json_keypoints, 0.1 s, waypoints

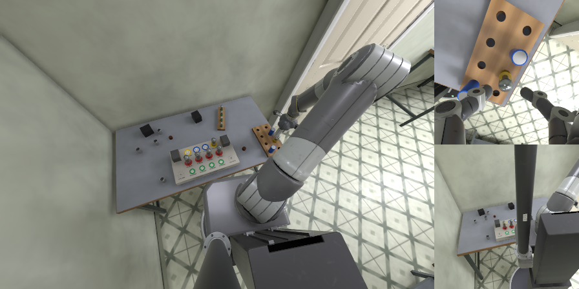R 465 -349 922, 3 -4 -100, 54 -84 5, 49, tips 0 -38 176, 30 124 157, 0 35 178, -30 125 157. Camera 5 146 1727, 48 -8 -87, -16 -99 0
{"arm": {"points": [461.9, -343.9, 1041.8, 446.4, -319.5, 920.3, 484.0, -377.6, 923.6], "thumb": [0.0, -37.5, 176.2], "index": [30.3, 124.2, 156.9], "middle": [0.0, 35.0, 178.0], "ring": [-30.3, 124.6, 157.2]}}

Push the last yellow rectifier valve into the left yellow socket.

{"arm": {"points": [461.8, -343.8, 1033.7, 447.5, -322.0, 912.2, 483.1, -375.4, 915.4], "thumb": [0.0, -32.5, 176.1], "index": [30.3, 124.4, 157.8], "middle": [0.0, 31.0, 178.0], "ring": [-30.3, 124.5, 157.4]}}
